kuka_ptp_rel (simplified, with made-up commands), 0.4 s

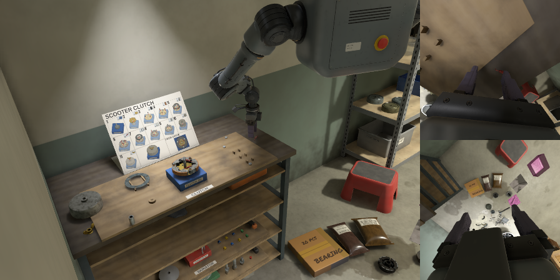R joints -46 124 19 98 -55 18 123, 453 -486 361, 0 0 -100, 0 -100 0, 94. L joints 34 26 -58 70 -69 -44 -11, 440 184 60, -1 0 -100, 85 -53 -1, 54. Torso joints 650. Base. Camera -985 657 899, 85 -15 -50, -21 -98 -7

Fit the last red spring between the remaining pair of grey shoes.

L: PTP_REL {A1 3.15, A2 -6.33, A3 -3.20, A4 -9.76, A5 4.32, A6 1.34, A7 -8.86}
